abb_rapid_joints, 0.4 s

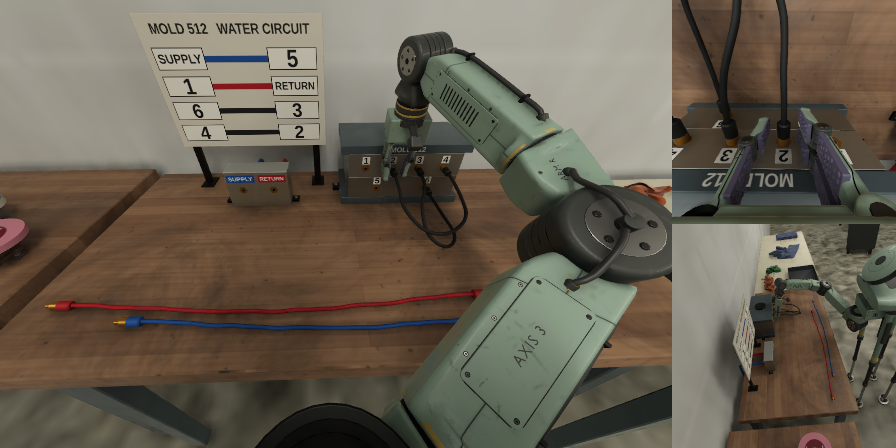R joints 61 111 -73 78 104 -97 22, 791 -173 128, 23 0 -97, 0 100 0, 36. Torso joints 557. Base. Head -2 40. Camera 241 -3 416, 76 -3 -64, -4 -100 0
MoveAbsJ [61.4,111.5,-73.4,78.2,103.7,-97.5,21.9], vmax, fine, tool0;
g_MoveTo 35.6;
Set_torso [556.9];
Set_base [0.0,0.0,0.0];
Set_head [-2.1,40.1];

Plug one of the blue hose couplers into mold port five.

MoveAbsJ [63.1,112.4,-71.7,79.3,104.7,-98.9,22.5], vmax, fine, tool0;
Set_base [0.1,0.0,0.0];
